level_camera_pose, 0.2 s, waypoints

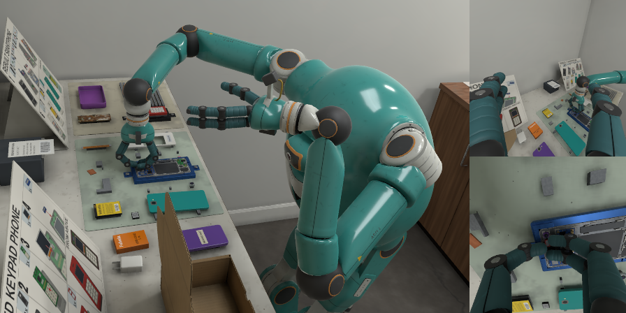R -195 830 1200, 0 100 -1, 98 0 20, 0, tips 0 -10 130, 12 8 131, -12 4 130. L -1 444 885, -92 7 39, 39 -1 92, 126, tips 0 75 145, 12 -74 147, -12 -74 147. Base. Camera 846, 5 54 84, 100 -10 0
R451707550500600499598500520000t500500500i500500500m500500500 L500611471408507539539499592126t500500500i500500500m500500500 B500500500

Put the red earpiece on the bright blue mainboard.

R451707550500600499598500520004t500497500i500503500m500503500
